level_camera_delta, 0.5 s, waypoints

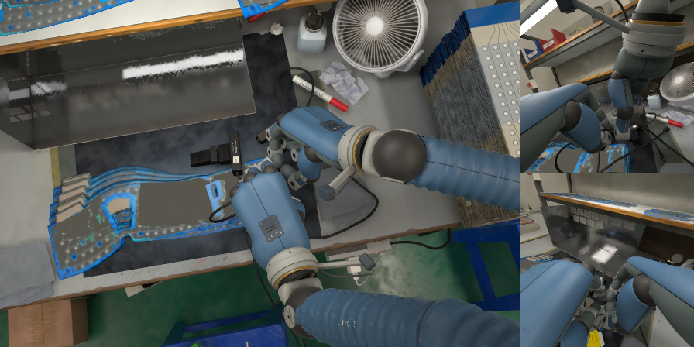R 46 956 240, -31 92 -26, -44 10 89, 0, tips 26 62 177, 33 86 180, 11 72 101, -19 69 90. L 25 941 220, -2 84 54, 52 47 -71, 0, tips 20 -61 196, 30 -91 201, 11 -72 102, -18 -69 90. Camera 1066, 0 97 23, 100 0 0

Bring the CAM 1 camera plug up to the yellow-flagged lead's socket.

R504501503500500500501t507520490i504481488m500500499r500500500 L502502500500500500500t512471489i506534485m500500501r500500500
